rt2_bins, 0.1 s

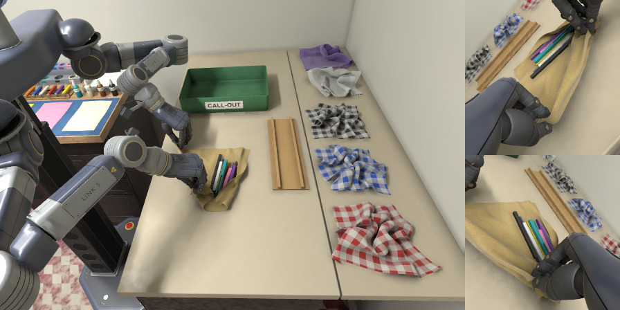R 434 -130 44, 5 4 -100, 86 51 7, 0, tips 15 41 125, 22 52 126, 5 49 125, -13 47 122, -28 49 109. L 366 44 34, 0 0 -100, -96 26 0, 0, tips 15 -41 125, 22 -52 126, 4 -50 126, -12 -47 122, -27 -48 109. Base. Camera 602 -637 641, -7 71 -70, 100 4 -7

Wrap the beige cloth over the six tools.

0 127 127 128 128 128 126 255 128 128 128 128 128 128 128 128 128 128 128 128 128 128 128 128 128 128 128 128 128 255 128 128 128 128 128 128 128 128 128 128 128 128 128 128 128 128 128 128
